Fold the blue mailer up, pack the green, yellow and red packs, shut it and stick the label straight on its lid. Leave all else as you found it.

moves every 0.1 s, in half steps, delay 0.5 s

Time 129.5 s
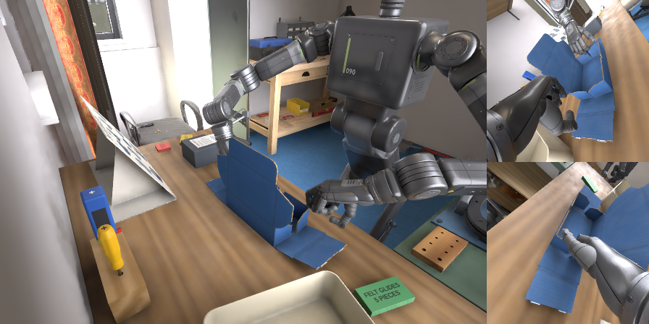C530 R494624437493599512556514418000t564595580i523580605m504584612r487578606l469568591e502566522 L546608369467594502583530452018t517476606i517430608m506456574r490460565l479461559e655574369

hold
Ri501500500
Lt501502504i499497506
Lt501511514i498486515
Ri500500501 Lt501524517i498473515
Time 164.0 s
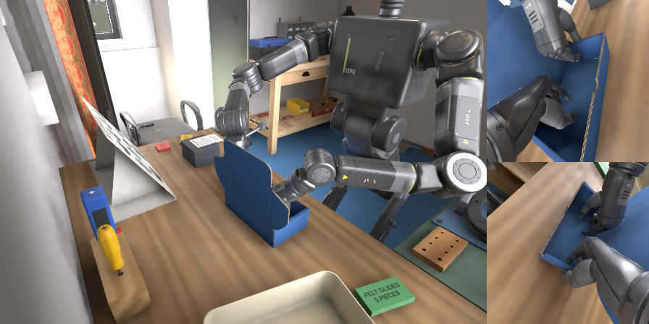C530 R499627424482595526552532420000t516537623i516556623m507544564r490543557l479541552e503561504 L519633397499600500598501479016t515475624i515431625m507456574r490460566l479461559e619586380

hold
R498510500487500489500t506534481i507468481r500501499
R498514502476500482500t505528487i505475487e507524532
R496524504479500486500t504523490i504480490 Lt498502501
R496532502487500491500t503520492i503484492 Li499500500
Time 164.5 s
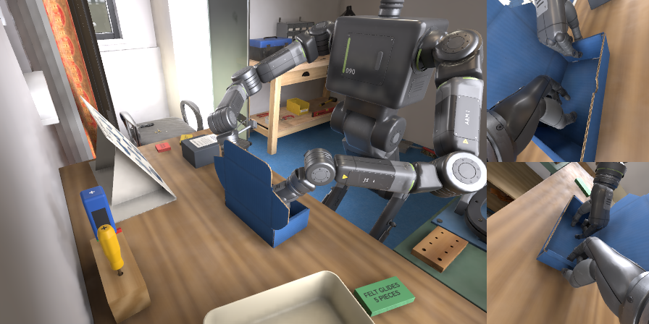C530 R499627425495600507554509417000t515539622i517556623m507546562r490543556l478541551e503566513 L519633397499600500598500479016t515475624i515431625m507456574r490460566l479461559e619586380

R498534502t502518493i503485493
Rt501516495i502488495 Li499501500
Rt501515495i502489496 Lt500504501
Rt502515495i502491496
R497530506500502496500t501513496i501494497 Li500501500
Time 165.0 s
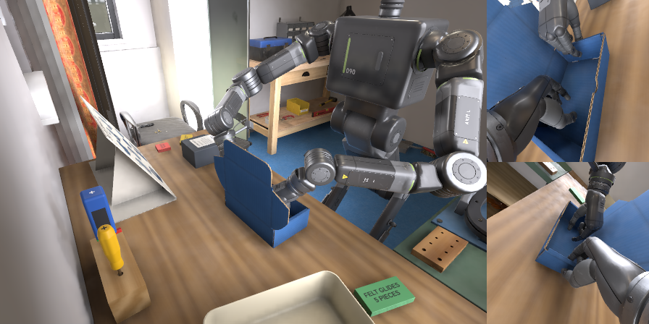C530 R499627425502600495555495417000t516538622i516555624m506547562r490543556l478541551e504568517 L519633397499600500598500479016t514475624i516431625m507456574r490460566l479461559e619586380

Rt501510497i500497498 Lt500504500
Rt501508498i500499499
Rt501507498i500501500
Rt501506499i500502501 Lt501504501
Rt500505499m500498502r500500501l500500501
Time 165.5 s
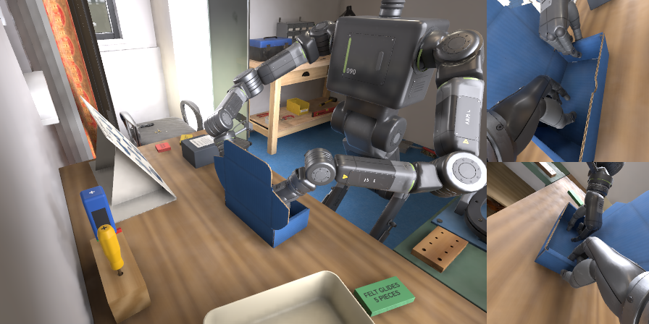C530 R499628424502600493555493417001t515535623i517554623m507547561r490543556l478541551e504569517 L520633397499600500598501478016t514474624i515431625m507456574r490460566l479461559e619586380

Ri499502501m500498503r500499501
Rt500505499m500498504r500499502l501500502 Lt501503502
Rm500498505r500499502l501499502
Rt501504499i500501500
Rm500498506r500500501
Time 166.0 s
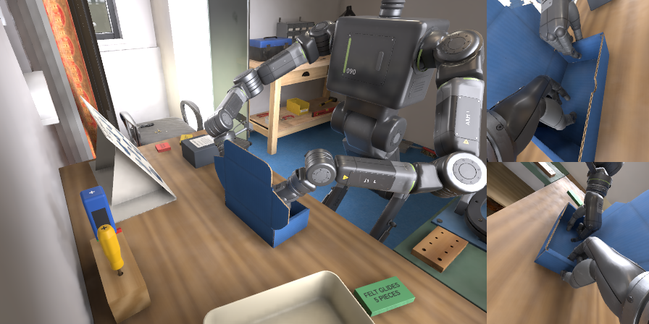C530 R499628424503600492555492417003t515533624i517555623m507547561r490543556l478541551e504569518 L519633397499600500598501478016t514475624i515432625m507456574r490460566l479461559e619586380

Rr500500501l500500501 Lt501504501
hold
hold
hold
Ri500501500m500498506
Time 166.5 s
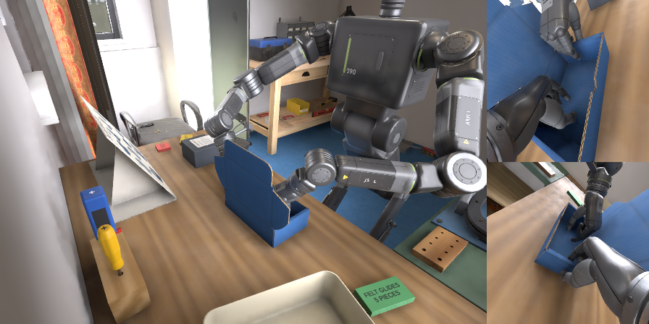C530 R499628424503600492555492417004t515533624i516558624m507546561r490542559l479541553e504570518 L520633397499600500598501478016t515474624i515431625m507456574r490460566l479461559e619586380

hold
Rr500500501
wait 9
Lt502504501i501499500
Li500499500
hold
hold
Lt501505502
hold
hold
hold
hold
Lt501506501
Li500501500
hold
hold
hold
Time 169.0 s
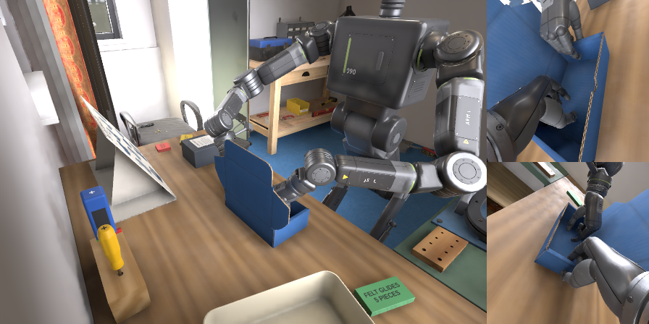C530 R499628424503600491554491417004t515533624i516559624m507545562r490542560l478541554e504570518 L520633397499600500598501478016t515474625i515431625m507456574r490460566l479461559e619586380

hold
Lt500506501
hold
Li499500500
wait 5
Li500499501
hold
Lt501505501
hold
hold
Li500498500
hold
hold
hold
Lt500505502
Li500498500
hold
hold
hold
hold
Li500500501
hold
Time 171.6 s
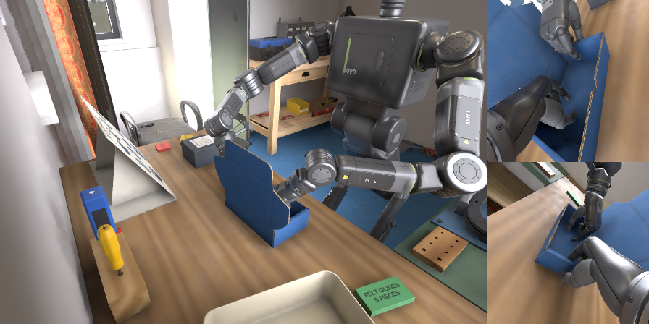C530 R499628424503600491554491417004t515533624i516559624m507545562r490542560l478541554e504570518 L520633397499600500598501478016t515475624i515431625m507456574r490460566l479461559e619586380

Lt500506501
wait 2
Li499499500
hold
Li500499499
Rm499500503
R497518506t500501500i499502501m499500504r500499501l501499501 L508524497t501512501i500494500
R497504506t500495500i499508501m500498508r500499503l501499502 L508506497t501520500i500489500
R496498504t500488501i499513501m500498510r500499505l501498503 L508484499t501529499i500482500
R496498504t500486500i499513500m500499506l500499503 L508460503t501533497i500476499
R498480502500500498500i500508500m500500505 L508438505t499511499i500486500
R500450502t500496500m500500504l500500501 L512430505t499497500i500496500
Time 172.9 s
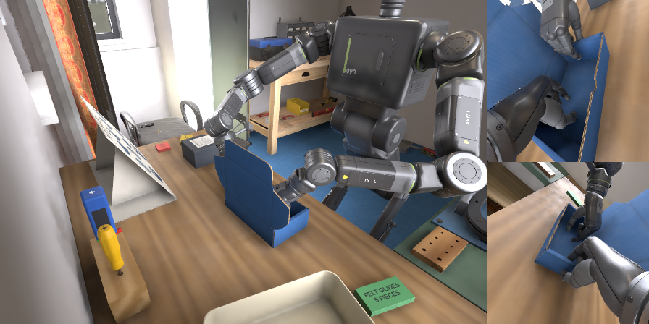C530 R499628424503600491554491417005t515533624i516559624m507545562r490542560l478541554e504570518 L519633397499600500598501478016t515475624i515431625m507456574r490460566l479461559e619586380

R502422500m500500506l500500501 L514426505t499491502
R502416502m500500503 L515426507
R497412510500506500500e480458518 L522444494500490500500
R488412525500516500500 L528474477500476500500t500499500
R478430542502526498500 L533496467500466500500
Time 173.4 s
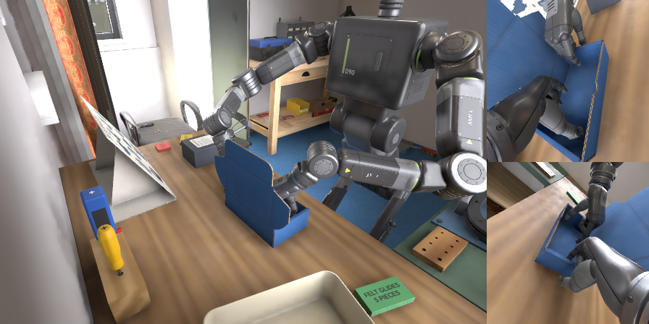C530 R498626425504600493554492416025t515520624i515574625m506544570r490540565l479539558e503569519 L521626397500600500598500478061t516507623i515406625m507456574r490460566l479461559e621584377

R469460557502532498500 L533500463500462500500
R462482566502536498500 L533500463500462498500
R460494570502538498500 L533500463500462500500
R460498568502538500500 L533500463500462500500
R460500570502538500500e511482573 L533500463500460500500
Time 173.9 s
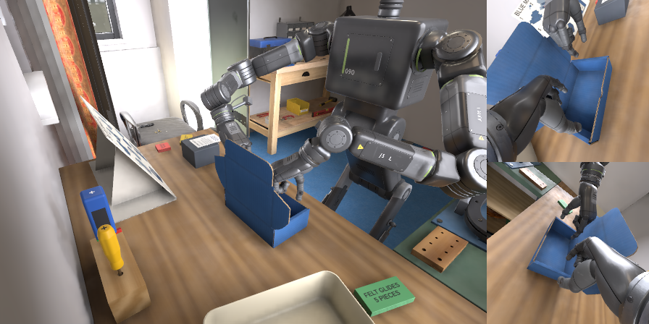C530 R497607426504600493552492415026t515519624i515575625m506544574r490541566l478539559e499559525 L525612396500600500599500483051t515498625i515407625m507456574r490460566l479461559e624580373

R460498568502536500500e512478569 L533498463500462500500
R462500568502536500500 L533498463500464500500
R462500568502538500500 L533500463500462498500
R460500568502538500500 L535500461500462498500
R460498568502538500500 L535500463500462500500
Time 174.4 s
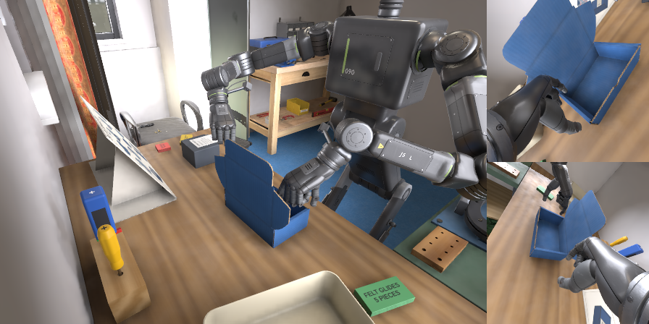C530 R488599442503600493523493403026t515519624i515575625m506544574r490541566l478539559e499555545 L533612387500600500598500518051t515498625i515407625m507456574r490460566l479461559e633582373

R460498570502538500500 L535498461498462500500
R462498568502538500500 L533498463500462498500
R462498568502538500500 L533498463500462500500
R460498568502538500500 L533500463500462500500
R460498566502536500500 L535500463500462498500
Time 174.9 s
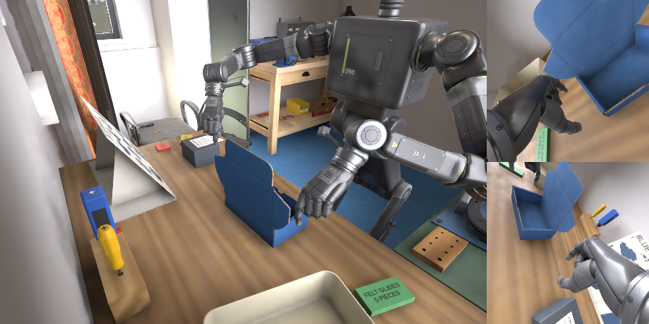C530 R476599462501600494485494401026t515519624i515575625m506544574r490541566l478539559e503550562 L543612375500600500584500554051t515498625i515407625m507456574r490460566l479461559e639583374

R460498566502538500500 L533500461500462498500
R460500568502538500500 L533500461498462500500
R460498568502538500500 L533500463498462500500e504498500
R460498568502538500500 L535498463500462500500
R460498568502538500500 L534498459500462498500
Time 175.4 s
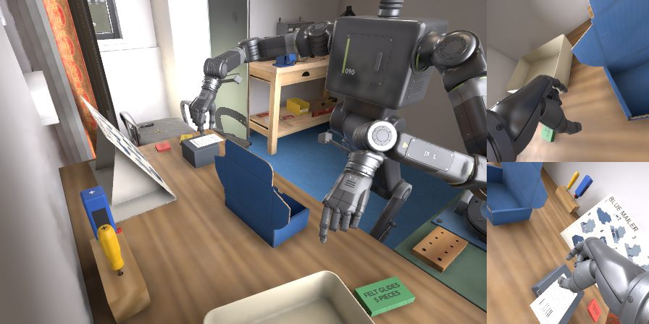C530 R465599480500600495451496413026t515519624i515575625m506544574r490541566l478539559e509545574 L551612365499600500561500579051t515498625i515407625m507456574r490460566l479461559e643584375

R462498566502536500500 L533500461500462498500
R460498566502538500500 L533500461500462500500
R460498566502538498500 L533500463500462500500
R462500566502538498500 L533502463500462500500
R460502566504538500500 L531504461500462500500
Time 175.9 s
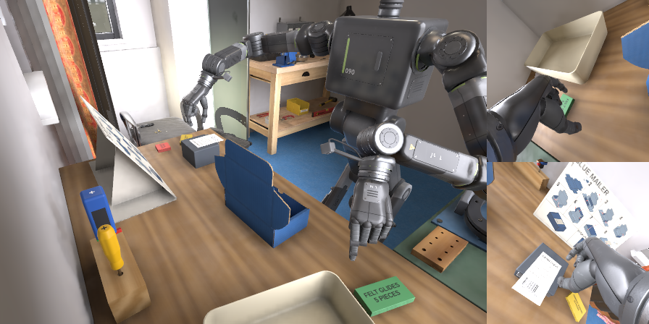C530 R454599498499600497424497435026t515519624i515575625m506544574r490541566l478539559e514541582 L560611355499600500529500596051t515498625i515407625m507456574r490460566l479461559e644584375

R461516564504536500500 L531516463500464500500
R465538559502534500500 L529532467500466498500
R474568544502528500500 L520532476500474498500
R486590523502518500500e486524481 L509518489
R497576506502510502500
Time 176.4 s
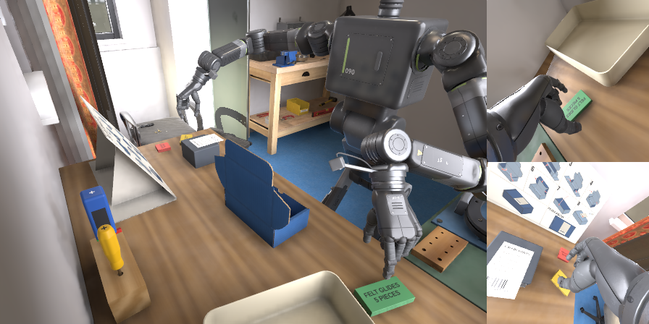C530 R444599514500600498408499461026t515519624i515575625m506544574r490541566l478539559e517538585 L568612346500600500498500600051t515498625i515407625m507456574r490460566l479461559e643585376

R500534500500504502500
hold
hold
hold
hold
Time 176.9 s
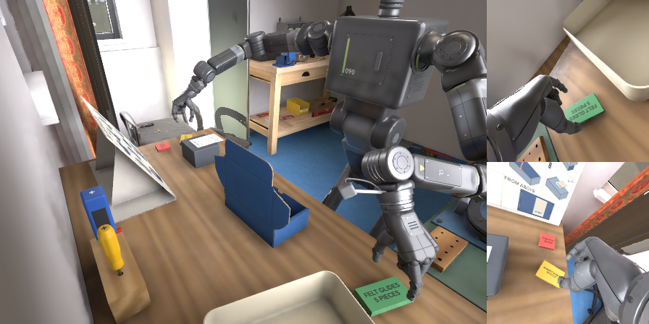C530 R435613529501600500400501491026t515519624i515575625m506544574r490541566l478539559e516542583 L574618338500600500470500595051t515498625i515407625m507456574r490460566l479461559e642587377

L502498500
R504496502
L504498500
hold
hold
hold
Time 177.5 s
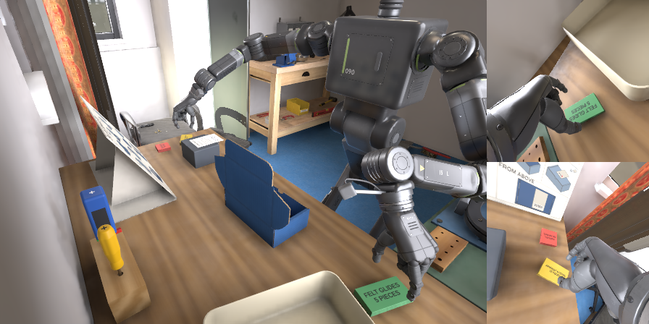C530 R435618529500600500400500493026t515519624i515575625m506544574r490541566l478539559e515543582 L574618338500600500470500595051t515498625i515407625m507456574r490460566l479461559e642587377

L502528502e506502503
L502554504
L502558502
L502550500500502502500
L502542500
L502536500
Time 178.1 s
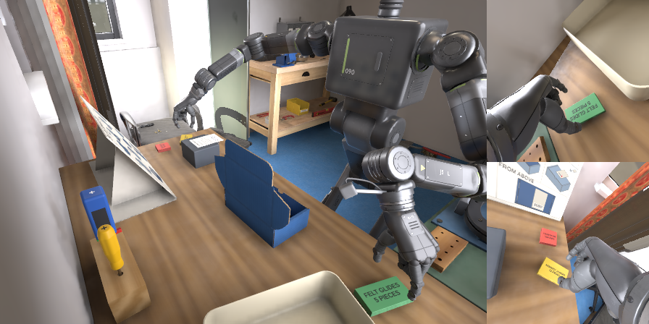C530 R435617530500600500400500493026t515519624i515575625m506544574r490541566l478539559e515543582 L574617338500600500470500595051t515498625i515407625m507456574r490460566l479461559e642587377

L500522500
hold
hold
hold
hold
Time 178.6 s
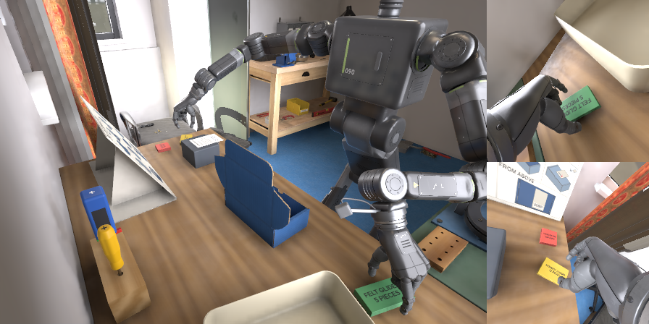C530 R435617530500600500400500493026t515519624i515575625m506544574r490541566l478539559e515543582 L575630339500600500471500596051t515498625i515407625m507456574r490460566l479461559e644589381

Lt500498500i500505501
Lt500493500i500510501
Lt500489500i500513500
Lt500489500
Lt500490500i500510500
Lt500502500i500501500
Lt501495499i501509499m500500499r500500499l500500499
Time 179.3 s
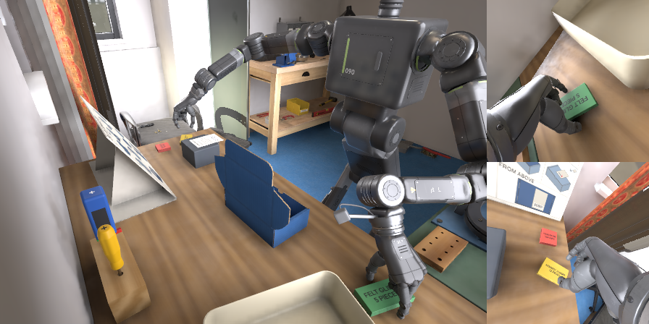C530 R435617530500600500400500493026t515519624i515575625m506544574r490541566l478539559e515543582 L574634339500600500471500596050t515498625i515409625m507456574r490460566l479461559e644590381

L502500500t501486498i502517497m500500497r500500497l500500497
Lt501478497i502521496l501500497
Lm500500497r500500497
L502498500t501476496i502522495m500500497r500500497l501499498
L502490500t501477496m500500497l500500498
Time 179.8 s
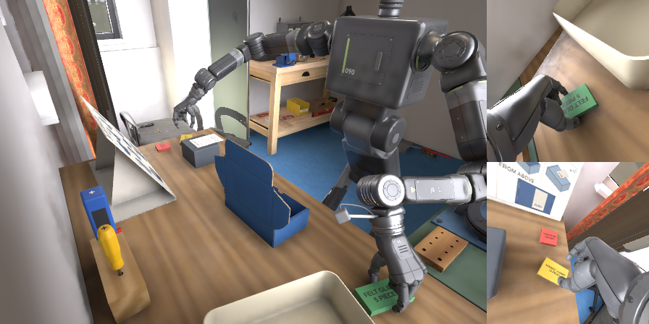C530 R435617530500600500400500493026t515519624i515575625m506544574r490541566l478539559e515543582 L574634339500600500471500596034t515488625i515420626m507456574r490460566l479461559e644590381

L502478498m500500497r499500497l500500498
L502462498m500500497l500500498
L502450500m500500497r500499497l500499498
L500442500
L500440500m500499497r500499498l500499498e494482480
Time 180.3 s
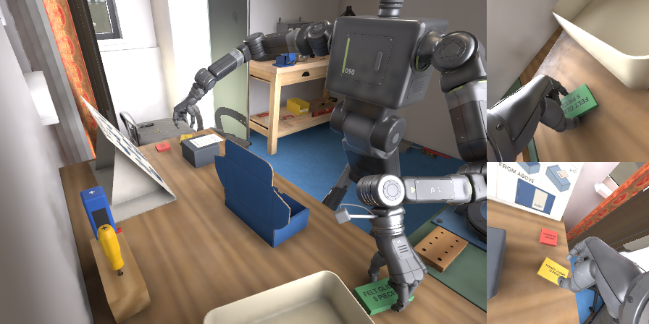C530 R435617530500600500400500493026t515519624i515575625m506544574r490541566l478539559e515543582 L574634339500600500471500596032t515487624i515423625m507456570r491460562l479461556e644590381

L502460498
hold
Lr500499499l500499499
hold
L498494502500502500500
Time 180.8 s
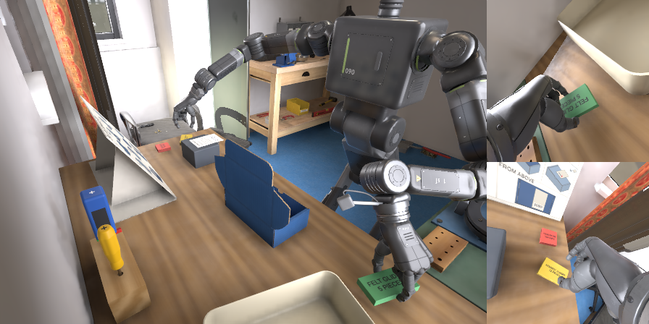C530 R435617530500600500400500493026t515519624i515575625m506544574r490541566l478539559e515543582 L574624339500600500471500596032t515487624i515423625m507456565r490459558l479460553e644588379

L487474517500512500500
L475454534500522500500
L466460547500530500500
L459482554500534500500
L457494558500536500500
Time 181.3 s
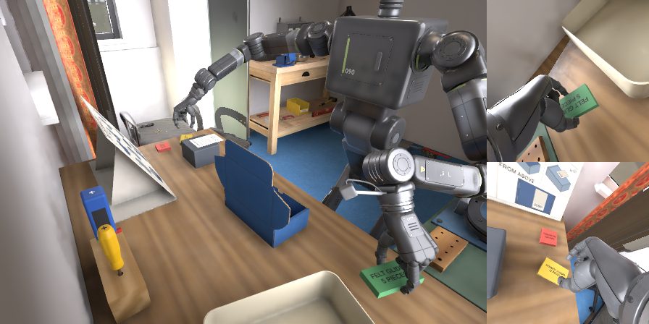C530 R435617530500600500400500493026t515519624i515575625m506544574r490541566l478539559e515543582 L574619339500600500471500596032t515487624i515423625m507455563r490458556l478458551e643586377

L457498556500536500500
L457500556500536500500e486502501
L457500556502536500500
L457498556502536502500
L457498558500536502500
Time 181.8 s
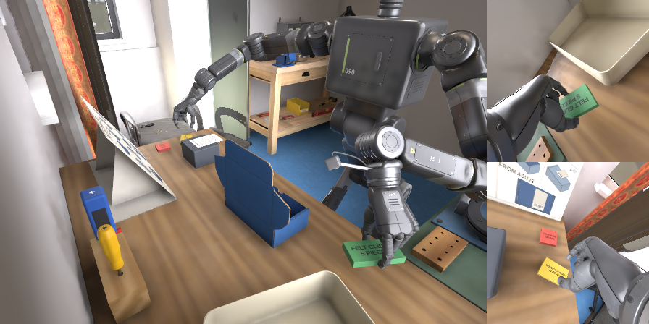C530 R435617530500600500400500493026t515519624i515575625m506544574r490541566l478539559e515543582 L566612350500600500494500600032t515486624i515423625m507455563r490458556l478458551e641586377

L459498556500536500500
L457498556500536500500
L457498554500534502500
L457500556502536502500e474500504
L459498556502536500500e474498502
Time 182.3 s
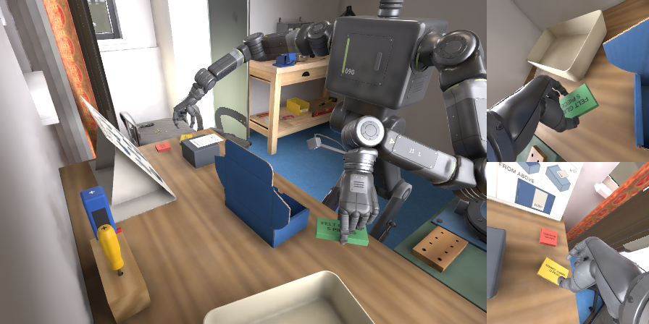C530 R435617530500600500400500493026t515519624i515575625m506544574r490541566l478539559e515543582 L554611365500600500527500596032t515486624i515423625m507455563r490458556l478458551e636587378

L457498558500536500500e470498505
L457498556500536502500
L457498556502536502500
L456500552500536500500
L454500550500536500500
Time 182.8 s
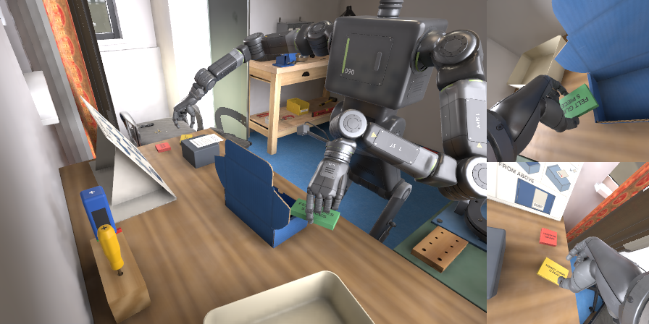C530 R435617530500600500400500493026t515519624i515575625m506544574r490541566l478539559e515543582 L542611380500600500557500582032t515486624i515423625m507455563r490458556l478458551e630588380

L450502543500534500500
L447504535502534502500
L444514525502534502500
L447526515500532502500
L463544507500522502500
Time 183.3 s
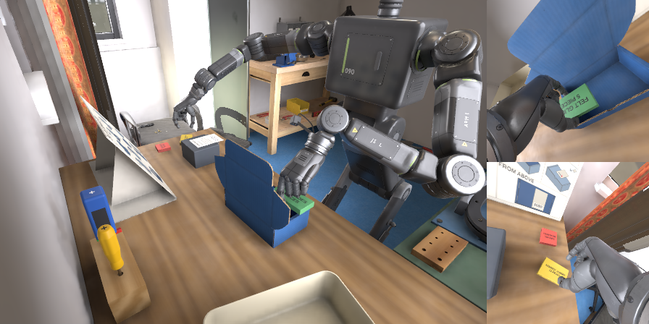C530 R435617530500600500400500493026t515519624i515575625m506544574r490541566l478539559e515543582 L530612395501600499581500559032t515486624i515423625m507455563r490458556l478458551e621588382

L484558501
L500566500
L504560498
L504546498500500500500e507508505
L502530500
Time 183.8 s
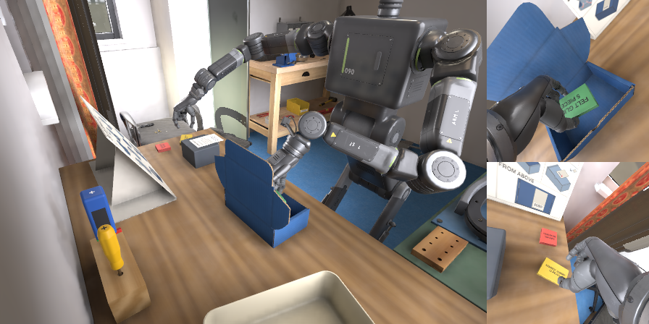C530 R435617530500600500400500493026t515519624i515575625m506544574r490541566l478539559e515543582 L515616403500600500595500532032t515486624i515423625m507455563r490458556l478458551e612586384

L502514500
hold
hold
hold
hold
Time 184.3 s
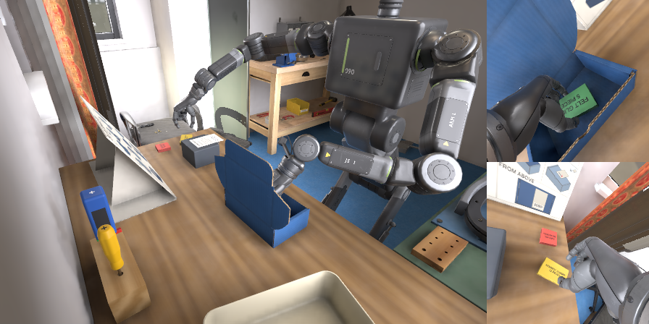C530 R435617530500600500400500493026t515519624i515575625m506544574r490541566l478539559e515543582 L514631403501600500595499530032t515486624i515423625m507455563r490458556l478458551e613590387

L504498498
L504496498
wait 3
Rt500494500i500506500 Lt500488499i501511499
Rt500489500i500511500 Lt499500500i500501500
Rt500487500i500513500 Lt500501500i500499500
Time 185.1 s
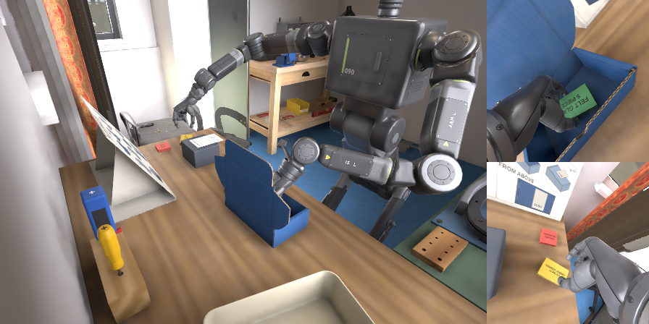C530 R435617530500600500400500493026t515519624i515575625m506544574r490541566l478539559e515543582 L514632403500600500595500530032t515486624i515423625m507455563r490458556l478458551e613590387

Lt500501500i500499500
Lt500501500i500499500
Lt500502500i500498500
Lt500508500i500490500m500501504r500500503l500501503
Li500491500m500501506r500501504
Lt500504500m500500506r500503504l501502506
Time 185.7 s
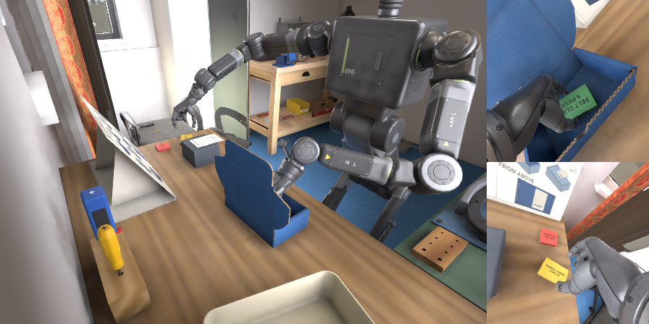C530 R435617530500600500400500493041t515509625i515585625m506544574r490541566l478539559e515543582 L514632403500600500595500530035t515488624i515421625m507455563r490458556l478458551e613590387

Lm500500506r500501505
Lm500500505r500500504l500500503
Lt500499500m500500504r500499503l500500502
L502484500r500500502l500500502
L504462502r500500502
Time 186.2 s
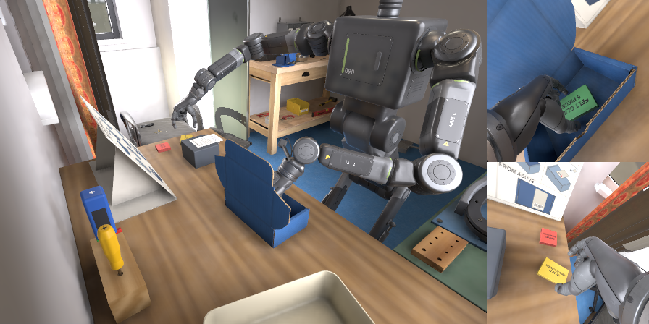C530 R435617530500600500400500493047t515504624i515589625m506544574r490541566l478539559e515543582 L514632403500600500595500530047t515496625i515412625m507456568r490459559l478459554e613590387

R502506500 L508442503
R502522500 L510430505
R504536502 L515428511
R502538502 L524430516
R502536502 L547444512500504502500
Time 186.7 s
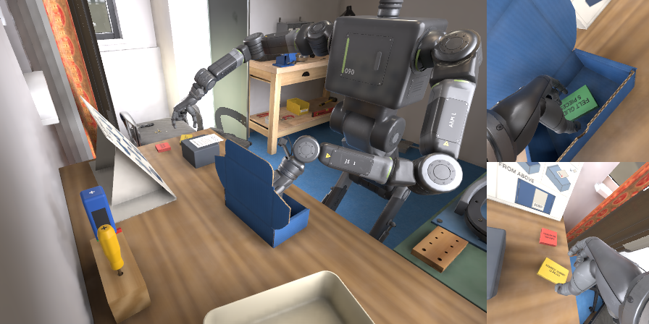C530 R435617530500600500400500493047t515504624i515589625m506544574r490541566l478539559e515543582 L514630403500600500595500530047t515495625i515411625m507456574r490460565l478460559e613590387

R502534500 L576460495498508504500
R504530500 L592474472499512506500e590484454
R504528498 L588478450499516508500
R504524500 L566484452501514506500
L530492475
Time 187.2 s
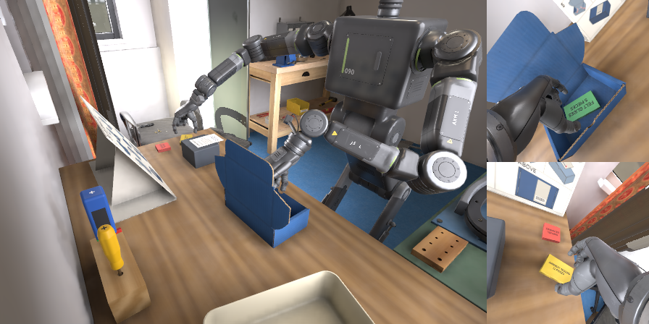C530 R435625530500600500400500493047t515504624i515589625m506544574r490541566l478539559e515545581 L518613406500600500595500530047t515495625i515411625m507456574r490459566l478460559e612587384

R500502500 L508498495
hold
hold
L502498498
hold
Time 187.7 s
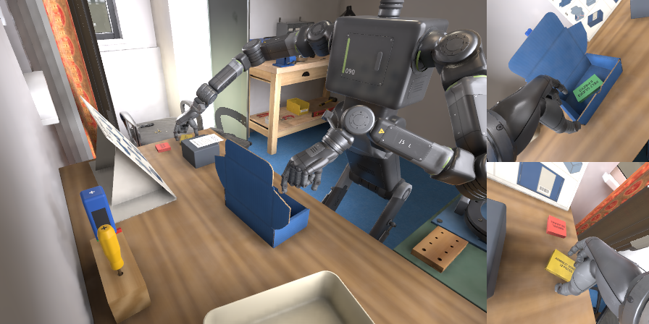C530 R436633530500600500400500493047t515504624i515589625m506544574r490541566l478539559e514549578 L538607397494600499598506520047t515495625i515411625m507456574r490459566l478460559e633582373

R504496498 L502500496
L502500496
R502496500
hold
hold
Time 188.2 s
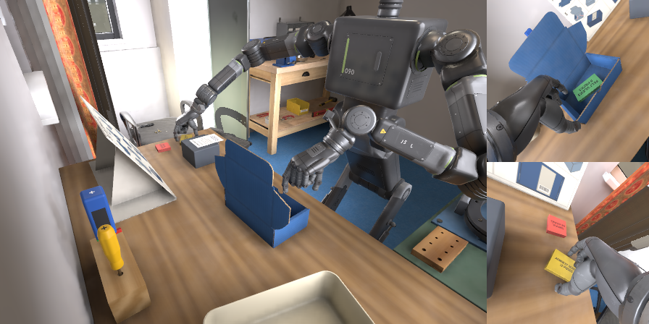C530 R435633530500600500400500493047t515504624i515589625m506544574r490541566l478539559e514550578 L538607398494600499598506519047t515495625i515411625m507456574r490459566l478460559e635581373

Rt500502500i500496500 L512492459498506504500
Rt500508500i500491500 L523488418499512506500
Rt500511500i500487500 L527486397499514508500
Rt500511500i500488500 L523488396501514508500
R502490498t500510500i500488500 L519488398501512508500
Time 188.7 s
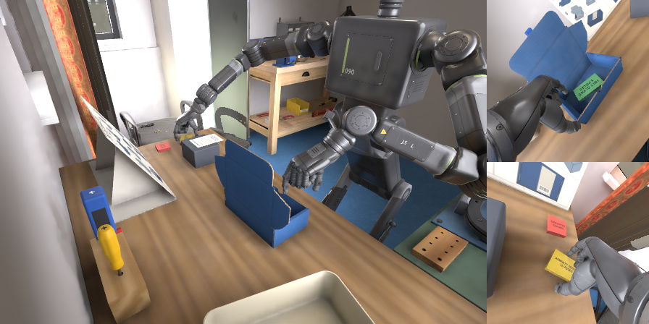C530 R436633530500600500400500493047t515504624i515589625m506544574r490541566l478539559e514550578 L538607397494600499598506519047t515495625i515411625m507456574r490459566l478460559e635581373

R500480500t500498500i500499500 L515486402499512506500
R500460500t501506499i501493499m500500498r500500499l501501499 L511490439498508504500
R502446500t502516498i502485497m500500497r500500497l501501498
R502438500t501522496i502480495m500500497l501501497
R502440500t501520496m500500497r500500497
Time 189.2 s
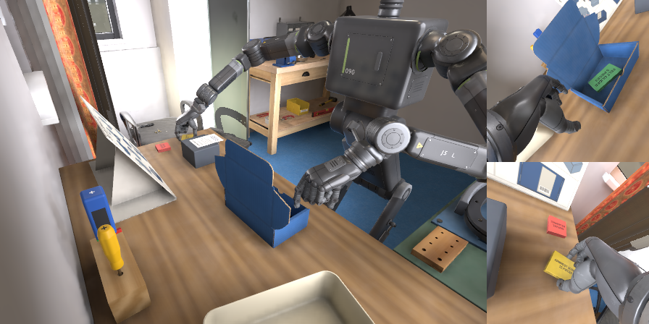C530 R436633530500600500400500493031t515514625i515576625m506544574r490541566l478539559e514550578 L542604376489599500599511509047t515495625i515411625m507456574r490459566l478460559e647572367

R500460500t501523496i502478495m500500497r500500497l500500498
Rm500500497r500500497l500500498
R502496500i503478495m500500497r500500497l500500498
Rm500500497r500501497l500501498
hold
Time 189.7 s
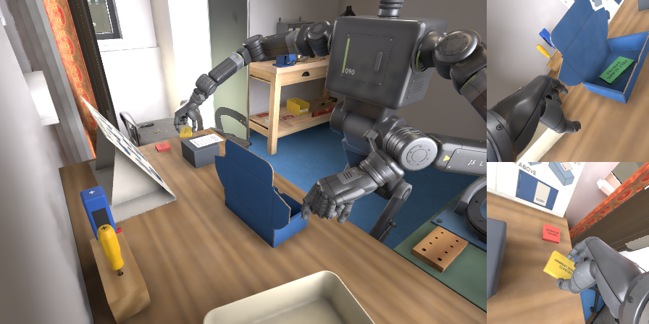C530 R436621530500600500400500493029t515515624i515574625m506544571r490541563l479540557e515545581 L544603365486599499599514504047t515495625i515411625m507456574r490459566l478460559e652567364

Rm500500497r500501498l500501498
R500500500
L500500502
Rm500501499r499501499l500501499
hold
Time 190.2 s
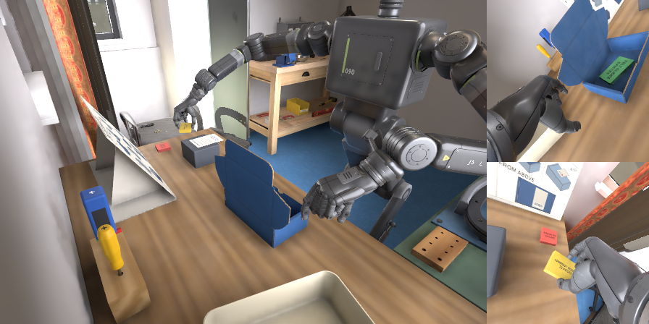C530 R436618530500600500400500493029t515515624i515574625m506544566r490541559l479540553e515543582 L544603365486599499599514504047t515495625i515411625m507456574r490459566l478460559e652567364

hold
R509456489500498500500 L502498500
R520420476500494500500
R538426452500488500500
R556458429500484500500
R565480416500482500500
